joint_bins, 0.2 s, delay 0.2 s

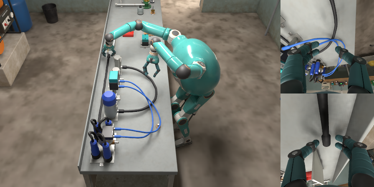R joints 117 64 -89 67 87 -93 44, 637 -369 940, 5 -33 -94, 96 -26 14, 42, tips 0 -30 146, 12 29 147, -12 29 147. L joints 147 72 -83 114 113 -108 33, 418 192 1126, 20 24 -95, -77 64 1, 42, tips 0 30 146, 12 -29 147, -12 -29 147. Torso joints 402. Base. Camera 864 1562 2357, -18 -69 -70, -97 26 0

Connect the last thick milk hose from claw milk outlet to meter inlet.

126 127 128 127 127 130 128 85 128 128 128 128 128 128 128 128 128 128 128 128 128 128 128 128 85 128 128 128 128 128 128 128 128 128 128 128 128 128
